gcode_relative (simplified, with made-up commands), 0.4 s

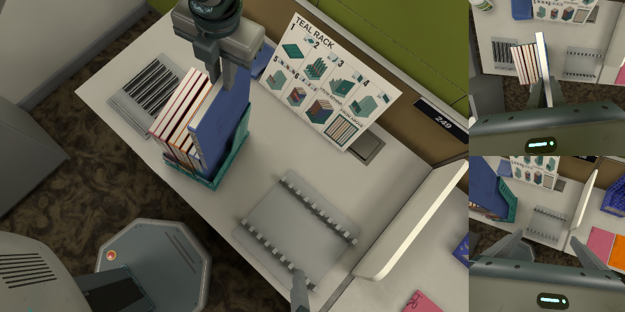R 485 -319 549, 35 20 -91, 33 -94 -8, 128. L 584 103 601, 0 -1 -100, 37 -93 1, 18. Camera 413 -141 1139, 17 21 -96, 77 -63 0

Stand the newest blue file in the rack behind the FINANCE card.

T1 G91 G1 X-0.1 Y-1.6 Z-0.1 A0.0 B0.1 C0.0 S127.8
T2 G91 G1 X0.2 Y1.2 Z-0.6 A0.3 B0.1 C-0.3 S0.0
